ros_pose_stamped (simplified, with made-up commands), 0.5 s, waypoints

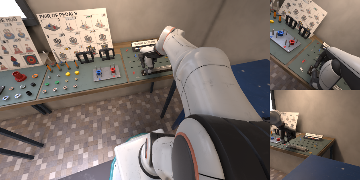R 488 -134 45, 4 3 -100, 100 -4 4, 3, tips 24 49 155, 26 85 157, 9 62 105, -14 57 93, -30 56 84. Base. Camera 11 110 510, 59 -21 -78, -36 -93 -1
pose: {position: {x: 0.4884, y: -0.1340, z: 0.0445}, orientation: {x: 0.721, y: 0.692, z: 0.028, w: 0.003}}
gripper: {position: 0.0029}
thumb: {thumb_x: 0.0240, thumb_y: 0.0488, thumb_z: 0.1546}
index: {index_x: 0.0255, index_y: 0.0846, index_z: 0.1570}
middle: {middle_x: 0.0093, middle_y: 0.0615, middle_z: 0.1052}
ring: {ring_x: -0.0143, ring_y: 0.0574, ring_z: 0.0934}
little: {little_x: -0.0300, little_y: 0.0555, little_z: 0.0842}
base: {forward: 0.0000, left: 0.0000, turn_left: 0.000}

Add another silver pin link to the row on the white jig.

pose: {position: {x: 0.4859, y: -0.1050, z: 0.0285}, orientation: {x: 0.690, y: 0.724, z: 0.031, w: -0.005}}
gripper: {position: 0.0027}
thumb: {thumb_x: 0.0241, thumb_y: 0.0490, thumb_z: 0.1553}
index: {index_x: 0.0255, index_y: 0.0847, index_z: 0.1569}
middle: {middle_x: 0.0092, middle_y: 0.0615, middle_z: 0.1053}
ring: {ring_x: -0.0144, ring_y: 0.0575, ring_z: 0.0931}
little: {little_x: -0.0296, little_y: 0.0557, little_z: 0.0842}
base: {forward: 0.0000, left: -0.0001, turn_left: 0.000}
